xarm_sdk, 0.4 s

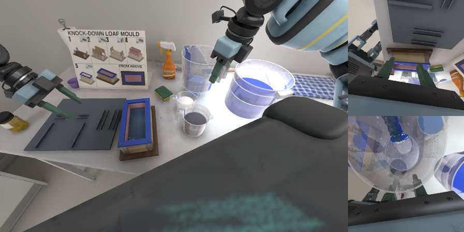R 380 -316 264, 14 8 -99, 31 -95 -3, 35. L 541 160 178, -28 -45 -85, 84 -54 1, 59. Base. Head -26 52. Camera 121 -33 504, 56 -27 -78, -44 -90 0
right.set_servo_cartesian([380.1, -315.8, 264.0, -178.4, -9.1, 17.8])
right.set_gripper_position(272)
left.set_servo_cartesian([541.4, 159.6, 177.6, 179.4, 32.1, 57.3])
left.set_gripper_position(456)
base.move(0.0, 0.0, 0.0)
head.move(-25.8, 51.7)

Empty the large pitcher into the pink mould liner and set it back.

right.set_servo_cartesian([388.7, -408.6, 280.8, -178.3, -10.6, 35.1])
right.set_gripper_position(197)
base.move(-0.1, -0.1, 0.0)
head.move(-25.7, 51.7)
